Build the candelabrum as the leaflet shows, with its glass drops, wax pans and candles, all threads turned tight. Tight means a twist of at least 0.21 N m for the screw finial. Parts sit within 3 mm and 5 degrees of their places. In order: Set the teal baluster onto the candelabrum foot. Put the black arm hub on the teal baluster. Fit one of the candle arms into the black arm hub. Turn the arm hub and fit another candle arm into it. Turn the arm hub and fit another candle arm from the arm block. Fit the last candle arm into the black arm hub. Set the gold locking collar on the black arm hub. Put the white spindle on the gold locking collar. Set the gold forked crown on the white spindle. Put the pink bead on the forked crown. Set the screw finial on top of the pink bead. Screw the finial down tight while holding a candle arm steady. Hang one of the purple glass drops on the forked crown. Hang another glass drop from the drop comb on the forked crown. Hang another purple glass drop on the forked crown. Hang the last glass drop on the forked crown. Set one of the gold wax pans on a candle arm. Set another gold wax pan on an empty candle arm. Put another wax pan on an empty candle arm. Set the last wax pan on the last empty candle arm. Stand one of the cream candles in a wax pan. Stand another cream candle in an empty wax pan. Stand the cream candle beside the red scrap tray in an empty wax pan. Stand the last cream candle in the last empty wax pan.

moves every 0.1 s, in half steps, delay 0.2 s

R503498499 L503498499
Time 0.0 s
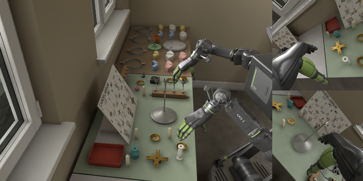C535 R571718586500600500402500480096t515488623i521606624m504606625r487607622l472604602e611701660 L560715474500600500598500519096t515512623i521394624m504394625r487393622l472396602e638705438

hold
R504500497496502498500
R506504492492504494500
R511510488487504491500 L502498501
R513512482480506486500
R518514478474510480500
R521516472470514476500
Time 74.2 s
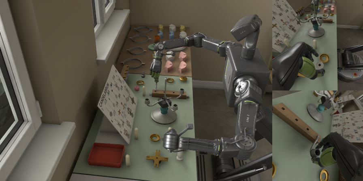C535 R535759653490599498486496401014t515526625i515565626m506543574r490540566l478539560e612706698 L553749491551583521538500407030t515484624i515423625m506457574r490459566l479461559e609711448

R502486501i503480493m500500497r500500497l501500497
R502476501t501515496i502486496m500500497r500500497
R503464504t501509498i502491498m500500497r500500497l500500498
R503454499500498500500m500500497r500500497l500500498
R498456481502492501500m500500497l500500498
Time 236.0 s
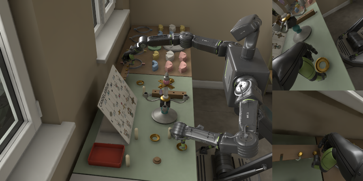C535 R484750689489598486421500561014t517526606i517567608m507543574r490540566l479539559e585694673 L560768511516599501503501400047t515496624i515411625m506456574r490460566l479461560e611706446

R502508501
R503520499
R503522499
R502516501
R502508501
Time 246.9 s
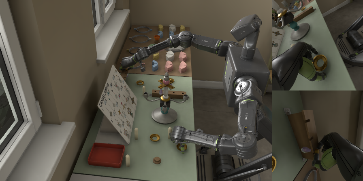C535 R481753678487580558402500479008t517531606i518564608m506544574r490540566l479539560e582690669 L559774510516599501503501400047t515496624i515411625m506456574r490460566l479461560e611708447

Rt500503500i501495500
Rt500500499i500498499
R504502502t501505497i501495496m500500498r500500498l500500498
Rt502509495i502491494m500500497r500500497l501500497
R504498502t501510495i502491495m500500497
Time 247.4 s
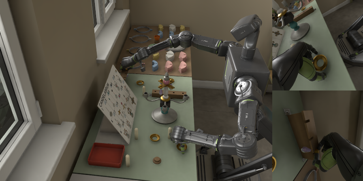C535 R481753678487580558402500479004t517532607i518559609m506544574r490540566l479539560e582690669 L559774510516599501503501400047t515496624i515411625m506456574r490460566l479461560e610708447

Rt501506498i501493498m500500497r500500497l501501497
R504494500t501504498i501494498m500500497r500500497
R507492499t500503499i500496499m500500497l500500498
R513492500m500500497r500500497l500500498
R523494498i501495498m500500497l500500498
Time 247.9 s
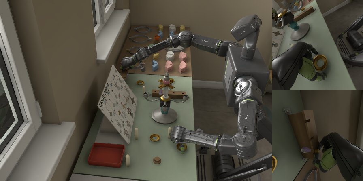C535 R481753678487580558402500479002t518534605i518558607m506544570r490540562l479539556e583690669 L559774510516599501503501400047t515496624i515411625m506456574r490460566l479461560e610708447

R535496497m500500497r500501497l500501498
R544494493e526490538
R545486482500498500500m500501497l500501498
R544478471500494500500r499501499
R555468454500488500500
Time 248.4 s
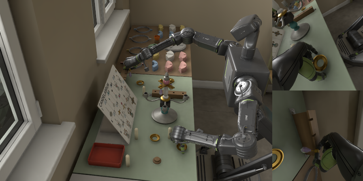C535 R488752677487580558402500479003t518534606i519559608m506544565r490541558l479540553e587687676 L559774510516599501503501400047t515496624i515411625m506456574r490460566l479461560e611708447

R566460439500486500500
R573458436500486500500i501494497r500501499l500501500
R574458434498484499500t501505498i501493496e533466523
R574458434499484497500t501506497r500501499e531464518
R574458434499484497500t501507497i502491495e527468514
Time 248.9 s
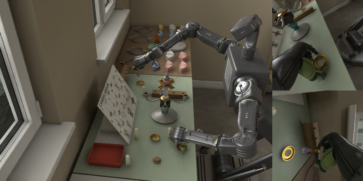C535 R504744664481580557405499469003t518534606i519559608m506545563r490542557l478541551e597680685 L559774510516599501503501400047t515496624i515411625m506456574r490460566l479461560e610708447

R574458434501484498500t501508496
R574456434500484500500t501509496i502490495
R574458434498484499500
R573458436499486497500t501510495i501489494e514470498
R574458434501486498500e511464492
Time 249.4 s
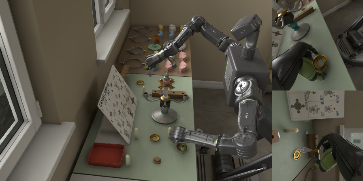C535 R521734648473580554410500455003t518534606i520558608m506545563r490543556l478542551e604672689 L559774510516599501503501400047t515496624i515411625m506456574r490460566l479461560e610708447

R572458433501484498500e508464488
R572458433499484497500e506466488
R574456434498484499500e505464485
R574458434500484500500e502460479
R572460433500484500500e499458470
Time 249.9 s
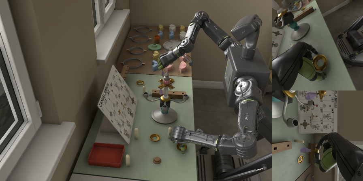C535 R542722628465580549419500442003t518534606i521558608m506545563r490543556l478542551e608663688 L559774510516599501503501400047t515496624i515411625m506456574r490460566l479461560e610708447

R564464427501484498500e490456461
R557468419499482497500e483456449
R543474410498482499500t501509496i499490495e473458437
R530484405500482500500t502508497i499491496e464466426
R512494401500482500500t502506497i500492496e457476418
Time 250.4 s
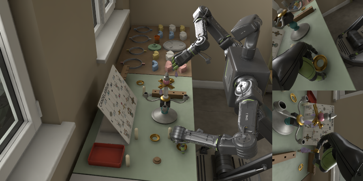C535 R560712608458580543429500429003t518534606i521558608m506545563r490543556l478542551e606652678 L559774510516599501503501400047t515496624i515411625m506456574r490460566l479461560e610708447

R497504400498482499500t501504498i501495497e455488417
R487510402498482499500e454500418
R480514402500482500500t500506498i501494497e456508419
R477516403500482500500t500507497i501492496e460514419
R475516411497484501500t501508497i502491496e467518427
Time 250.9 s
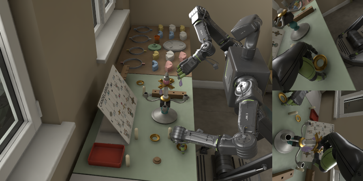C535 R562711580452580536442501419003t519534606i518558608m506545563r490543556l478542551e595646656 L559774510516599501503501400047t515496624i515411625m506456574r490460566l479461560e610708447

R472516445497488501500t501509496i502490495
R469514482499492502500t501510495i502490494
R479506503t501511495i501489494
R493500505t501507497i501492496
Rt501504499i501495498
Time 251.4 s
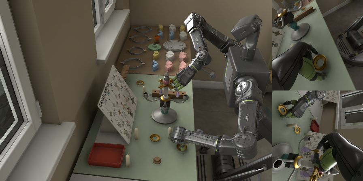C535 R554716561448580529452501412003t518534606i519558608m506545563r490543556l478542551e587651642 L559774510516599501503501400047t515496624i515411625m506456574r490460566l479461560e610708447

hold
Rt500505498i501495497
R499500506
R496500512
R497500510
